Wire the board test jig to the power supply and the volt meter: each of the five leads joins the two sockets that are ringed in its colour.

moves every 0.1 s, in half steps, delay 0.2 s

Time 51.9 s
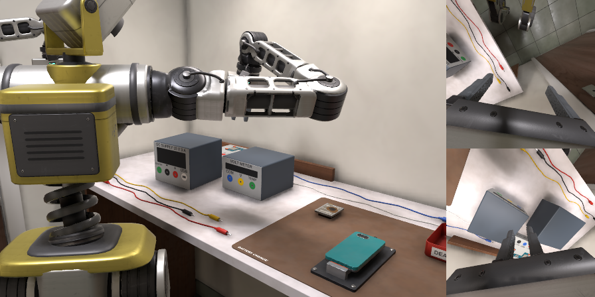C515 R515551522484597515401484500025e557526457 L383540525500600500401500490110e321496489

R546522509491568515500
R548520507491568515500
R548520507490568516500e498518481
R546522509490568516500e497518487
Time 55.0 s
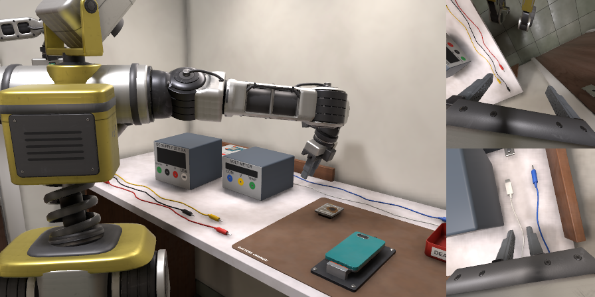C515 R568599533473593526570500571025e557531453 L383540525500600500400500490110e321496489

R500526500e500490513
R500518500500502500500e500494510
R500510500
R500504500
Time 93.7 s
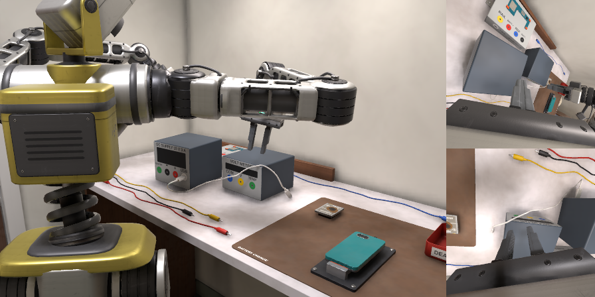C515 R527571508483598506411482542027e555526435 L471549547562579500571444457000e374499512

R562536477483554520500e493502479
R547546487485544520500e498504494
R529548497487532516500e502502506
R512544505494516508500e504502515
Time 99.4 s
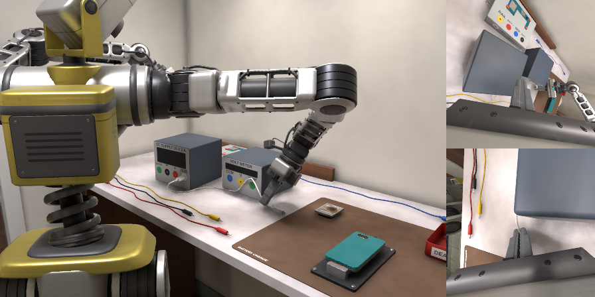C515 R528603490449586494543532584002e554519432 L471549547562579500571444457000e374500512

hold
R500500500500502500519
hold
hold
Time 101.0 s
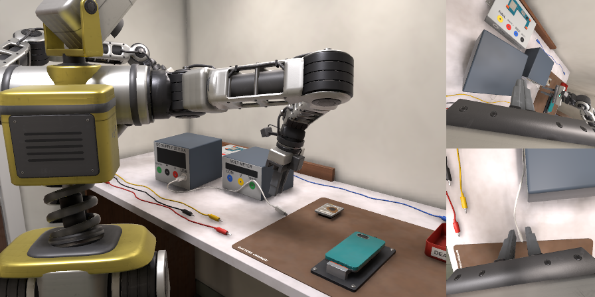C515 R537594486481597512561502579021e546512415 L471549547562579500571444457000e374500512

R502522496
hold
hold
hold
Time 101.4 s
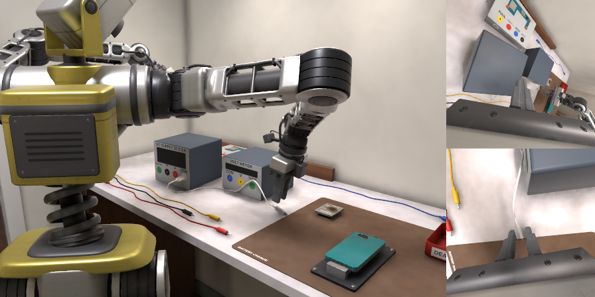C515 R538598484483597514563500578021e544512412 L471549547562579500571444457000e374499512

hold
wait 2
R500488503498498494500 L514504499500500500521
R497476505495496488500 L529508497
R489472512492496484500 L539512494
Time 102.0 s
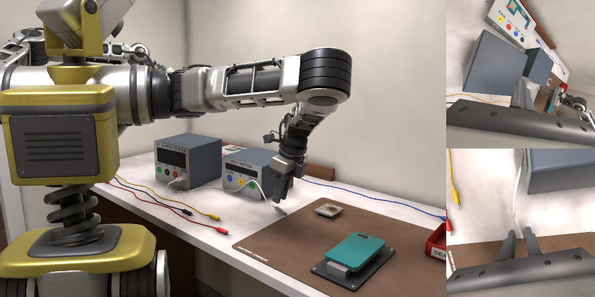C515 R538597484483598514562500578021e544512412 L471549547562579500571444457000e374499512

R484474518492496481500 L542512494
R483482520493496482500 L537510495
R484488516494496487500 L530508496
R490494510496498493500 L517504499
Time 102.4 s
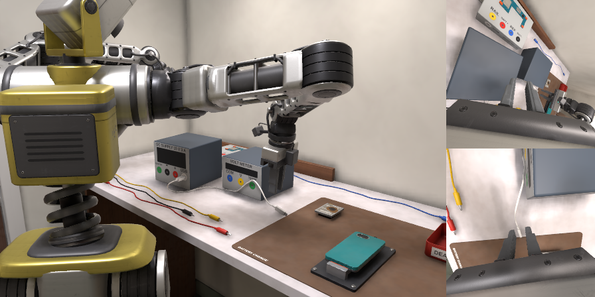C515 R536592487496600508560496580021e546509415 L479551546562579500571444457021e381501512

hold
hold
hold
R500500500 L498500501
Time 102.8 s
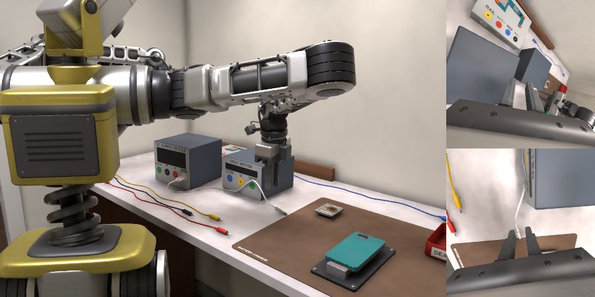C515 R534590489500600506558495581021e548509420 L482552545562579500571444457021e385502512

R498500501 B500500499
B500500498
R498500501 L497500500500498500500 B500500497
R500500503 L496500501 B500500497
R498500504500498500500 L494500502 B500500496
R497500505 L494500502 B500500495
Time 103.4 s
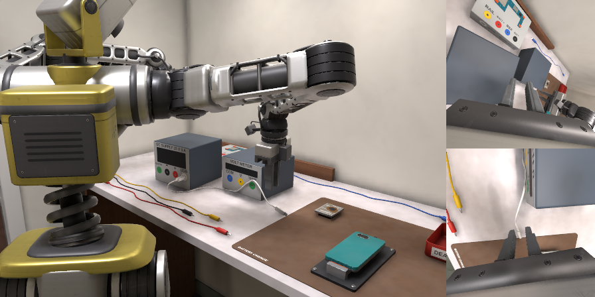C515 R534591488500600506559495581021e548509419 L483552545562579500571444457021e385502512

R497500505 L494500502500498500500 B500500494
R497500508500498500500e505510506 L494500502 B500500493
R497500508 L491500505500498500500 B500500492
R495500510500496500500 L490502506500498500500 B500500491
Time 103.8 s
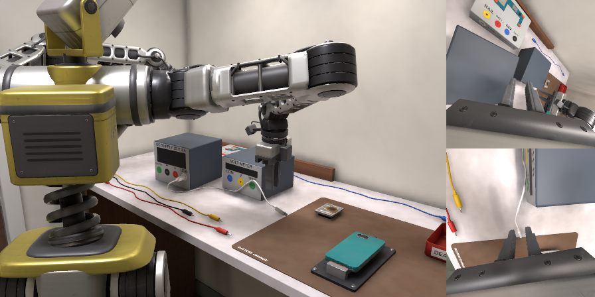C515 R535590488500600506559495580021e549509419 L483552545562579500571444457021e385502513

R494500511 L490500506500496500500 B500500490
R495500512500496500500 L487500506500496500500 B500500489
R494500514 L485500508500496500500 B500500489
R492500515500496500500 L484500509500496500500 B500500488
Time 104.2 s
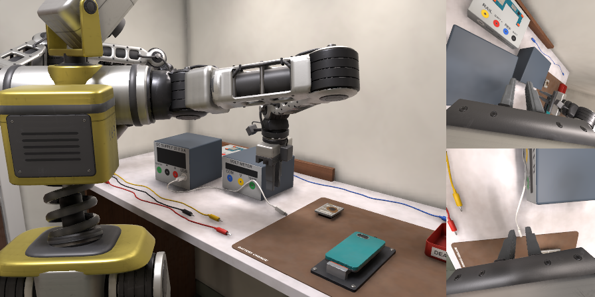C515 R535590487500600506560495580021e549511418 L484552545562579499570444456021e385501514

R491500517500494500500 L481500509500496500500 B500500487
R491500517 L483500508500496500500 B500500486
R490500518500496500500 L480500508500494500500 B500500486
R492500520500494500500 L479500510500494500500 B500500485
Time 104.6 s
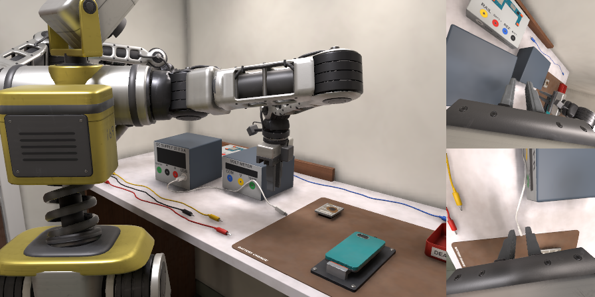C515 R535590486500600506560495580021e551512417 L485552545562579499570444456021e385501516

R490500521500494500500 L478500512500494500500 B500500484
R489500523500494500500 L478500512500494500500 B500500483
R488500524500494500500 L478500512500494500500 B500500483
R487500523500494500500 L475500513500494500500 B500500482
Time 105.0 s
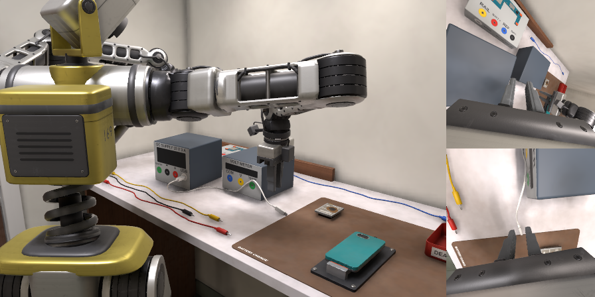C515 R536590486500600506561495579021e552513416 L485552544562578499570444455021e385499518

R487500523500494500500 L472500513500494500500 B500500482
R488500526500492500500 L473500513500494500500 B500500481
R487500528500492500500 L473500514502492501500 B500500480
R486500527500492500500 L473500514502492501500 B500500480
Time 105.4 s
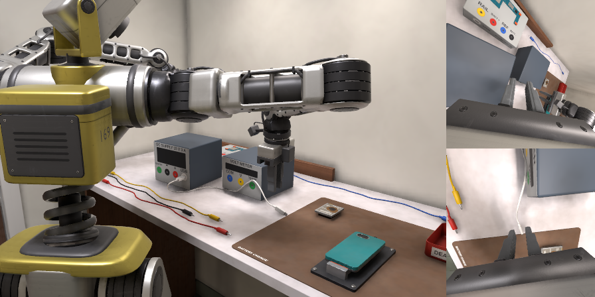C515 R536590485501600506561495579021e554516415 L486552544562578499570444455021e384498521

R486500527500492500500 L472500513500492500500 B500500479
R485500529500492500500 L468500516500492500500 B500500479
R485500531500492500500 L468500516499492502500 B500500478
R485500531500492500500 L468500517500492500500 B500500478
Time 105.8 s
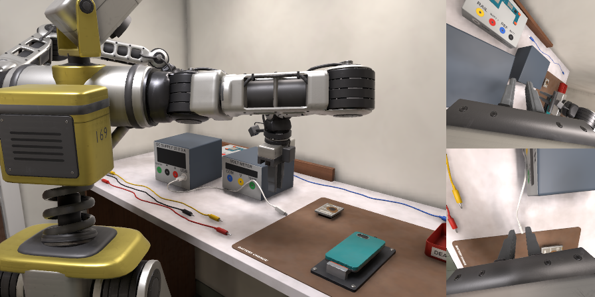C515 R536590485501600506561495579021e556518414 L487552543562579499570445454021e385496524

R486500531500492500500 L467500516500492500500 B500500477
R484500532500492500500 L466500519500492500500 B500500477
R483500534500492500500 L468500517500492500500 B500500477
R484500535500490500500 L466500517500492500500 B500500477
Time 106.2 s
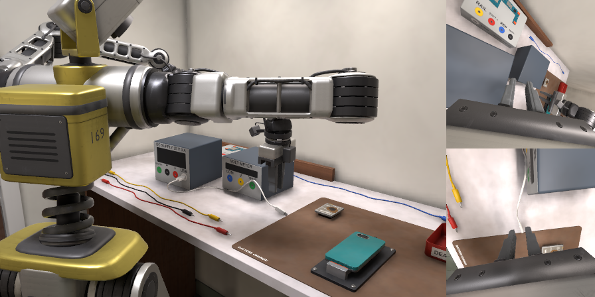C515 R536591484501600505562495579021e557521414 L487552543562579498569445454021e384494527

R485500533500490500500 L464500518500490500500 B500500476
R483500534500492500500 L464500519500490500500 B500500476
R484500534500492500500 L466500518500490500500 B500500476
R484500537500490500500 L463500519499490502500 B500500475
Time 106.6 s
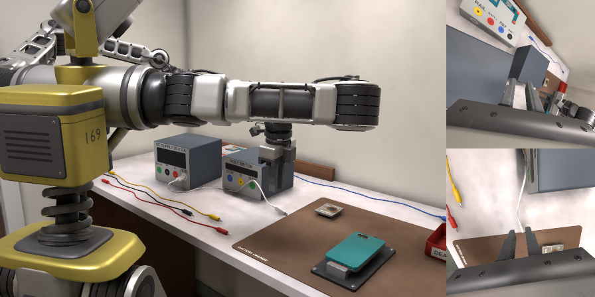C515 R537591484500600505562496579021e558524413 L487552543562579498569445454021e384492530

R482500536502490501500 L464500518499492502500 B500500475
R482500534500490500500 L463500518500492500500 B500500475
R482500536500490500500 L461500520500490500500e467486494 B500500475
R482500538500490500500 L462500519500490500500e468484493 B500500475
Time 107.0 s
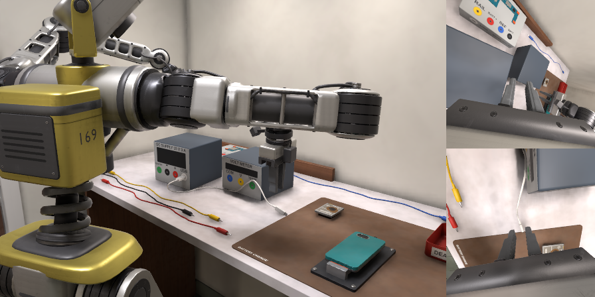C515 R537590484500600505562496578021e558527412 L488552543561579498569445454021e385490533

R483500536500490500500 L464500520500490500500 B500500475
R482500536500490500500 L463502520500490500500 B500500475
R482500538501490498500e505504540 L462500518500490500500 B500500475
R482500536501490498500 L462500519500490500500 B500500475
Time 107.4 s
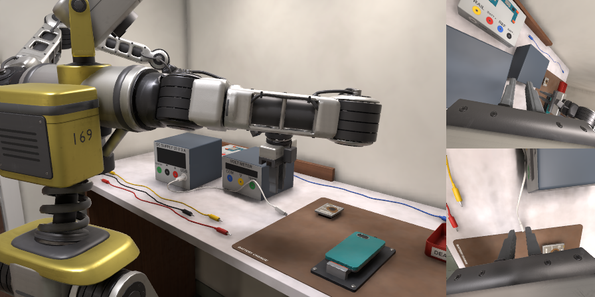C515 R537591483500600505562496578021e557530412 L488552543562579498569445453021e385488535

R482500536500490500500 L462500520500490500500 B500500476
R483500537499490502500 L463500521500490500500 B500500476
R482500537502492501500 L464498519500490500500 B500500476
R483500535502492500500 L464500520500490502500 B500500475
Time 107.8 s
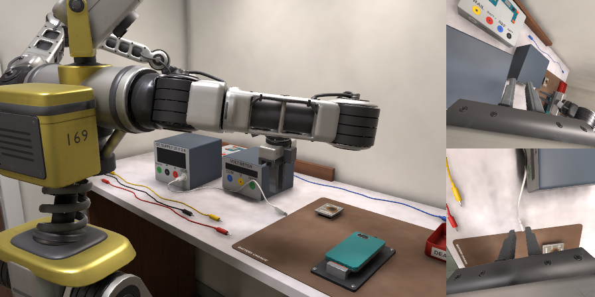C515 R537591483501600505562495578021e557532411 L488552543562579498569444453021e385486538

R484500535500490500500 L465500519500492502500 B500500476
R482500535500490500500 L463502519500492500500 B500500476
R483500535500490500500 L462500519500490500500 B500500477
R484500536500490500500 L464500518500490500500 B500500477
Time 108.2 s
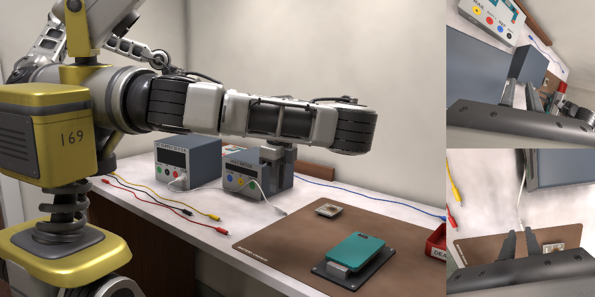C515 R537590483500600506562496578021e555533410 L488552543561579497569445453021e386485540

R484500536500492500500 L467500519500490500500 B500500477
R483500534500492500500 L465500518500492500500 B500500477
R484500532500490500500 L466500518500492500500 B500500478
R485500533500490500500 L466500517500490500500 B500500479
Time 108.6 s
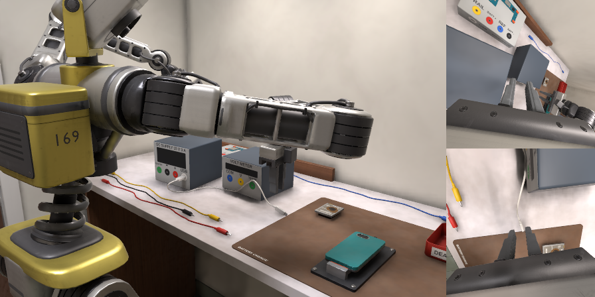C515 R537591483500600505563496578021e553535410 L488552543562579497569444454021e386485542

R483500533500492500500 L466500517500490500500 B500500479
R484500531500492500500 L467500518500492502500e470494492 B500500479
R484500531500492500500 L469500519500492502500 B500500480
R485500532502492500500 L470500515500492500500 B500500481
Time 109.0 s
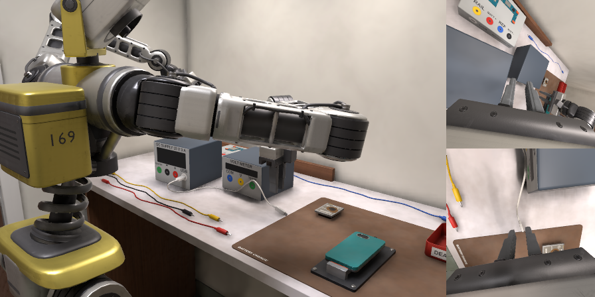C515 R537590483500600505562496578021e551536410 L488552543562578498569444454021e386485544

R486500530502492500500 L470500516500492500500 B500500481
R488500528500492500500 L470500514500492500500e466512498 B500500481
R488500528500492500500e498494530 L472502514500492500500e466518502 B500500482
R487500526500492500500 L472500515500494500500e466518503 B500500483
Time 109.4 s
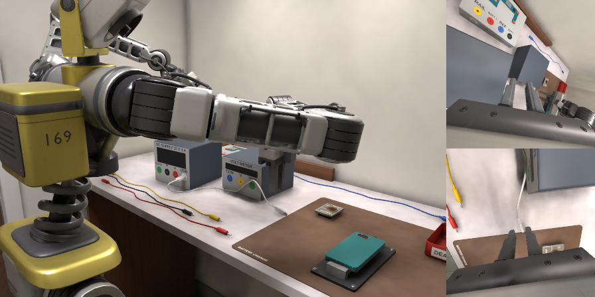C515 R537590484500600506562495578021e549536409 L487552543562579498569444454021e386484545

R487498527500494498500 L473500515500494500500e468518501 B500500484
R487500525500494500500 L475500513500492500500e468520502 B500500485
R488500525500494500500 L475500512500494500500e470518500 B500500485
R488500523500494500500 L477500512500494500500e472520500 B500500486
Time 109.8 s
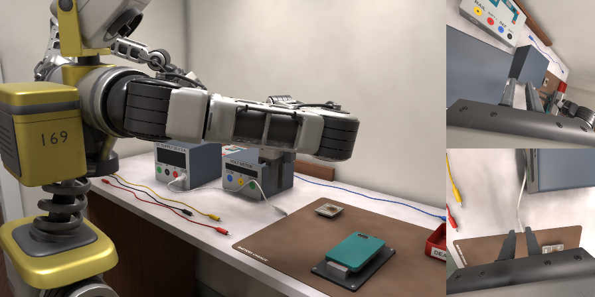C515 R536590484501600505562495578021e547536410 L487552543562578498569444454021e384488548

R490500521500494500500 L479500512500494502500e474522502 B500500487
R490500521500494500500 L479500512500494500500 B500500487
R492500521500494500500 L481500510500494500500 B500500488
R492500519500494500500 L481500510500496500500 B500500489
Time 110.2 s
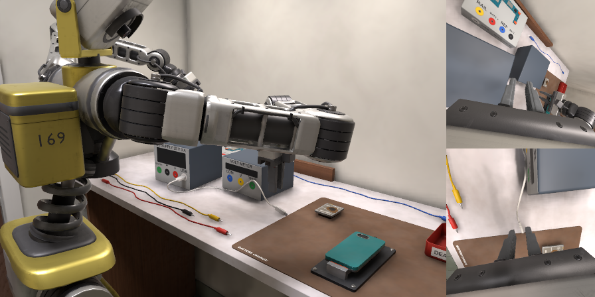C515 R536591484500600505562496579021e546536410 L487552543562579498570444454021e383493550

R492500517502496500500 L483500510500496500500 B500500490
R492500515502496500500 L483500508500496500500 B500500491
R492500515500496500500 L483500507500496500500e482520501 B500500491
R492500515 L485500506500496500500e484518500 B500500492
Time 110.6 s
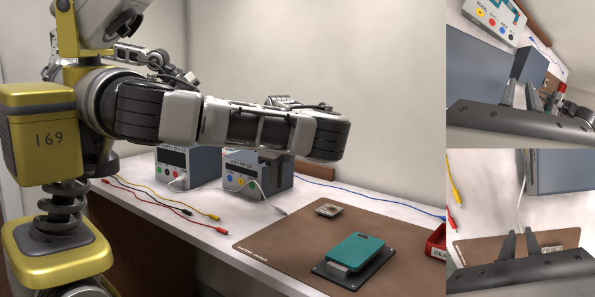C515 R536591485500600506561495579021e544536410 L486552544562578498569444455021e381497552

R494500513500496500500 L487502508500496500500e486516500 B500500493
R494500511 L489500506e488516500 B500500494
R496500511500498500500 L491500506500498500500e490514500 B500500495
R495500509500498500500 L491500506500496500500e490512500 B500500496
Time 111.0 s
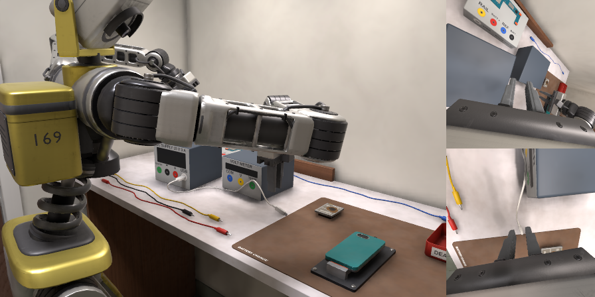C515 R536591485500600506561495579021e543536411 L486552544562579499570444455021e380500553

R495500507500498500500 L491500504 B500500497
R497500507500498500500 B500500498
R499500504500498500500 L496500503
R499500504 L496500503
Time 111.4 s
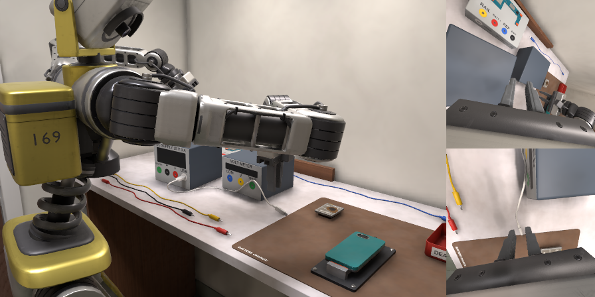C515 R535590486500600506561495579021e542536411 L485552544562578499570444456021e379503553

L496500503500498500500
R498500502
hold
hold
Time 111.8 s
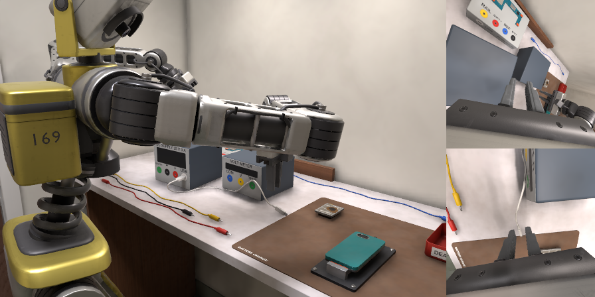C515 R535591487500600506560495580021e542536412 L484552545562578499570444456021e379504553

hold
E507500
E526500
E554500
E586500
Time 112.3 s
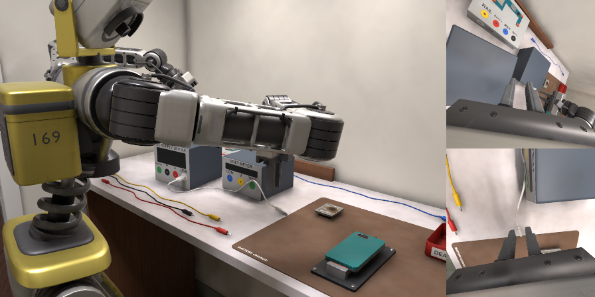C515 R535591487500600506560495580021e542536412 L484552545562579499570444456021e379504553

E615500
E638500
E651500
E655500
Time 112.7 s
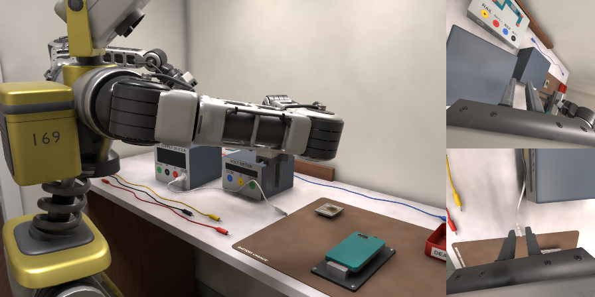C515 R535591487500600506560495580021e542536412 L484552545562579499570444456021e379504553

E649500
E634500
E611500
E580500
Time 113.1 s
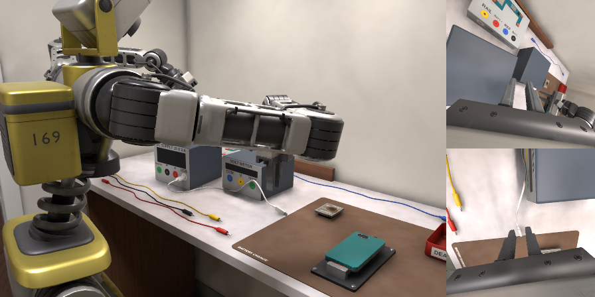C515 R535591487500600506560495580021e542536412 L484552545562579499570444456021e379504553

E546500
hold
hold
hold
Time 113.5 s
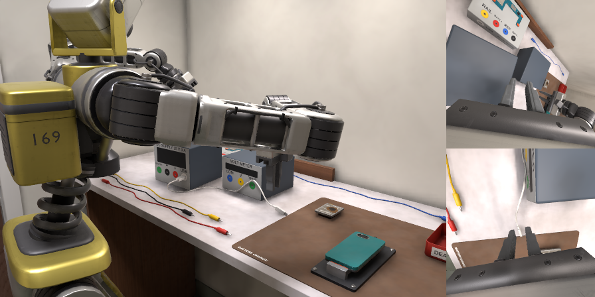C515 R535591487500600506560495580021e542536412 L484552545562579499570444456021e379504553

hold
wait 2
R494518500
R487536500500498500500
R487546500
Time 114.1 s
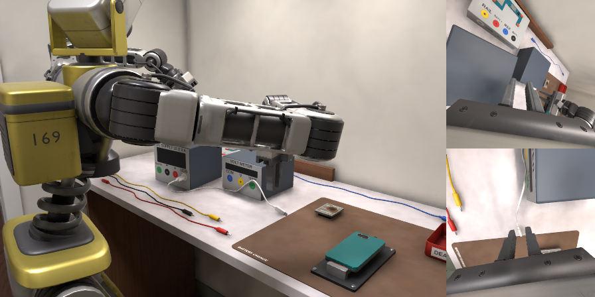C515 R535591487500600506560495580021e542536412 L484552545562579499570444456021e379504553

R489546500499498498500
R494536500
R496526501
R500514500
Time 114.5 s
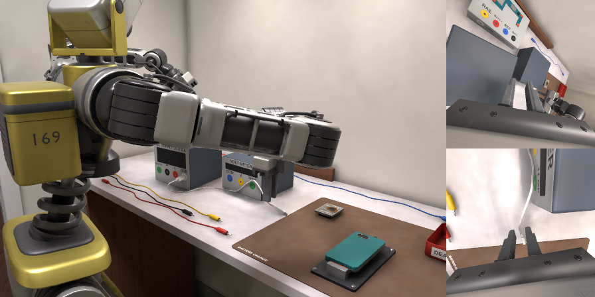C515 R533599487501600505559495581021e541540412 L484552545562579499570444456021e379504553

R500504500
hold
R500500500500500500479
hold
hold
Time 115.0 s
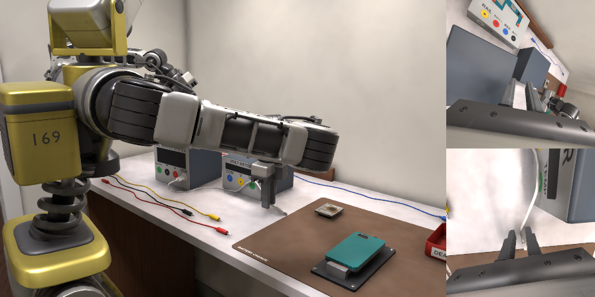C515 R532603487501600505559495581021e540542413 L484552545562579499570444456021e379504553

hold
hold
hold
R498476501 L522504496494506502500
R496450499504496501500 L546508492485514505500e558476514
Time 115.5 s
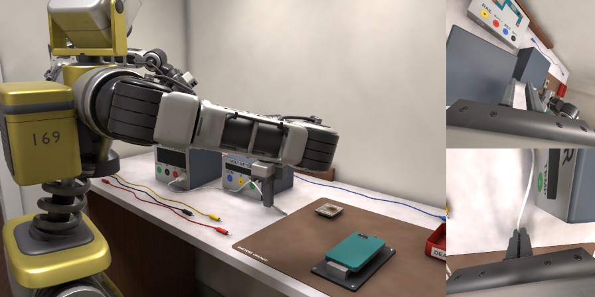C515 R532603487501600505559495581002e540542413 L484552545562579499570444456021e379504553

R494430502516482498500 L566510487474524511500e582486522
R492418507527468497500 L575512484466532512500e604506525
R488416515537456496500 L580510480460536514500e620516521
R485424522541450496500 L577510477456538513500
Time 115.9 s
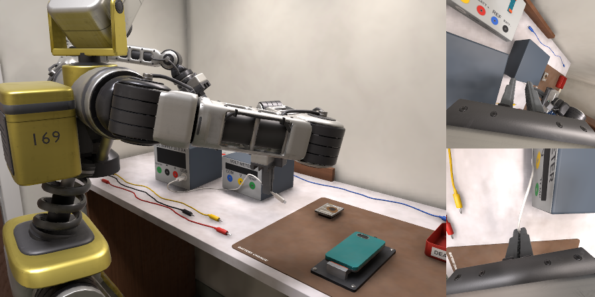C515 R531591487501599514551488585002e542538410 L495554543556581480568442455021e390501556

R483436531543448495500 L573508478456536513500
R481446543543448495500 L567510480462532511500
R479458554545448495500 L563510480468526507500
R478468559545450495500 L553512481476518504500
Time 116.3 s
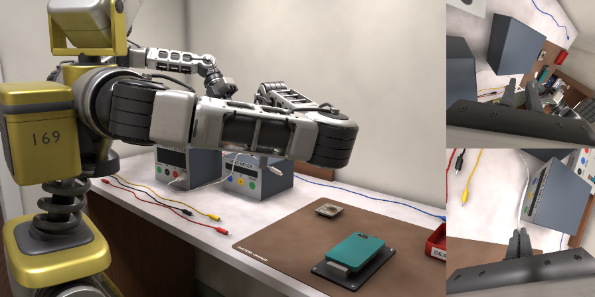C515 R528575493494590543516459590002e544535400 L512556538536573442562435456021e418506559

R480474562542452494500 L538514482486510503500
R480480564538454495500 L524514485494504502500
R481488562532460495500 L512508492
R484492557528468496500 L504504499500500500500
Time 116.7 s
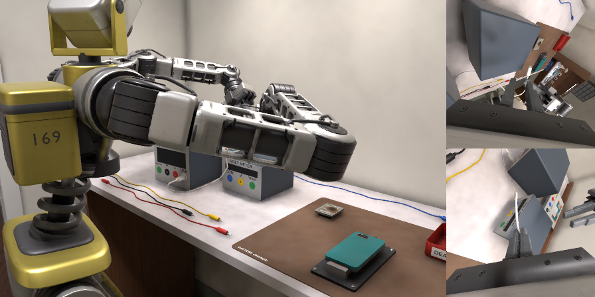C515 R523569506477573564483432572002e543540400 L522559533525564427559430459021e438514554

R485494548520478497500
R490496537510488499500
R495498521504494499500
hold
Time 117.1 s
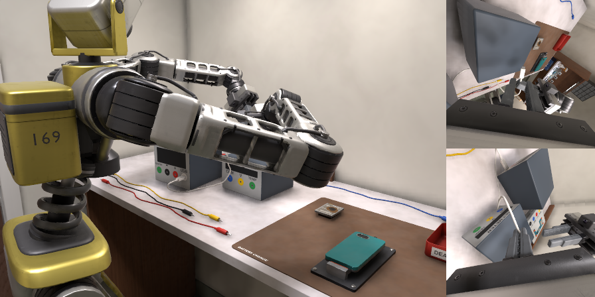C515 R520567518464562570468422553002e540546408 L523559533525564427559430459021e440515553

hold
hold
R500500500
hold
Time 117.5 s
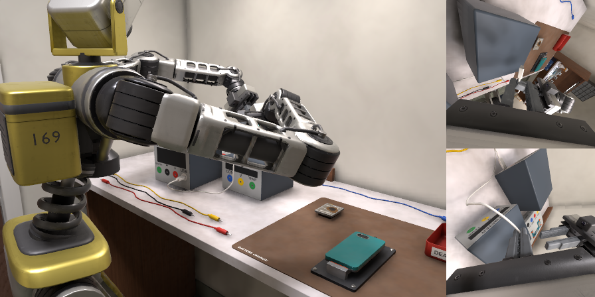C515 R519567520463561570467421552002e539546410 L523559533525564427559430459021e440515553

hold
L501506497495500498500
L502510495487498494500
L502514493480498490500
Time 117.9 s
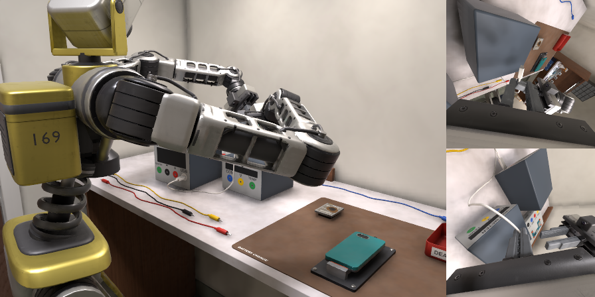C515 R519567520463561570467421552002e539546410 L523559533525563427559430459021e440515553

L503514490476498487500
L504514488474496486500
L504512488472496487500
L504512488474498486500
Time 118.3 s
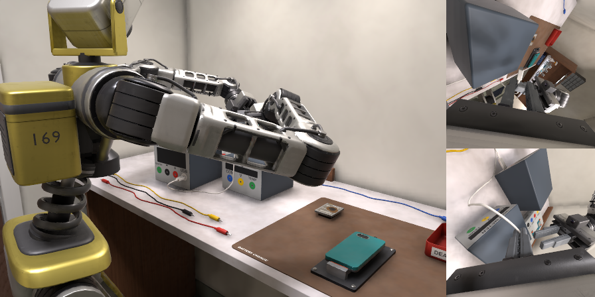C515 R519567520463561570467421552002e539546410 L523562531531549419553420472021e439521554

L505512485477498489500
L508514480483498493500
L510514475490498495500
L508512476
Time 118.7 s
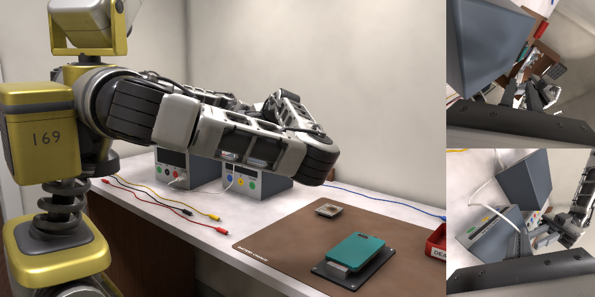C515 R519567520463561570467421552002e539546410 L525565528536530412546412489021e438530555

L508508480
L505504490
hold
hold
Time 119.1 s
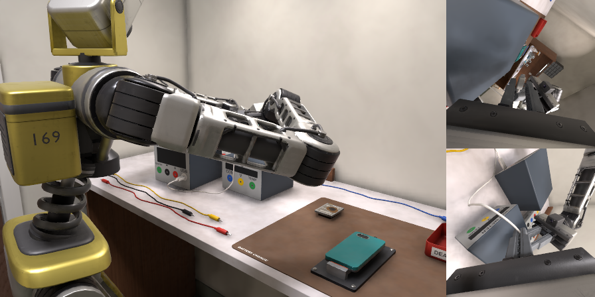C515 R519567520463561570467421552002e539546410 L526567523537527411545411491021e439533554

L500500500500500500479
L500500500
hold
hold
hold
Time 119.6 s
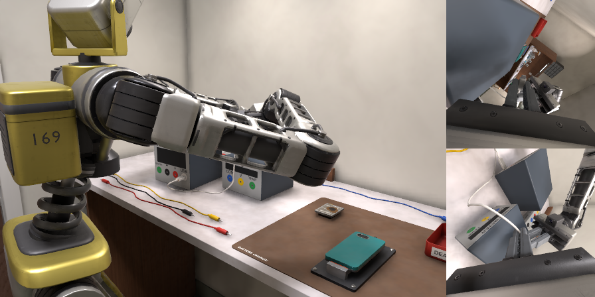C515 R519567520463561570467421552002e539546410 L526568523537527411545411491012e439533554

hold
R500500500500500500516
hold
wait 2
R504494492
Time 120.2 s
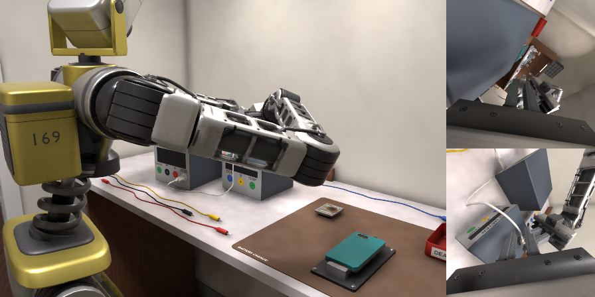C515 R519567520463561570467421552018e539546410 L526568523537527411545411491011e439533554

R510482480
R513476464 L496496506
R508482451 L490488519503500503500
R493496437 L484486533509502507500e498472505
